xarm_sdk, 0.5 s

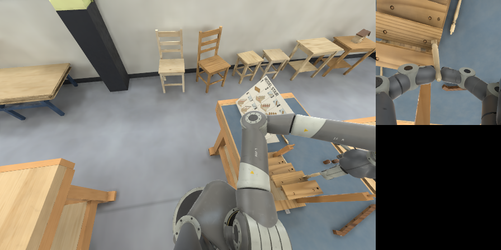R 476 -198 286, 4 -3 -100, 85 -52 5, 3, tips 0 -15 158, 30 105 172, 0 12 160, -30 105 171. Base. Camera -5 200 866, 42 33 -84, 62 -78 0
arm.set_servo_cartesian([476.0, -198.1, 286.4, 177.1, 0.1, 58.7])
arm.set_gripper_position(19)
arm.move_thumb(0.0, -15.1, 157.6)
arm.move_index(30.3, 105.3, 172.0)
arm.move_middle(0.0, 11.7, 159.6)
arm.move_ring(-30.3, 105.3, 171.2)
base.move(0.0, 0.0, 0.0)

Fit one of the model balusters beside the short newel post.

arm.set_servo_cartesian([482.0, -192.3, 308.7, 177.1, 0.2, 56.7])
arm.set_gripper_position(0)
arm.move_thumb(0.0, -13.1, 155.6)
arm.move_index(30.3, 108.0, 169.9)
arm.move_middle(0.0, 7.4, 156.9)
arm.move_ring(-30.3, 99.1, 175.0)
base.move(0.2, 0.0, 0.0)
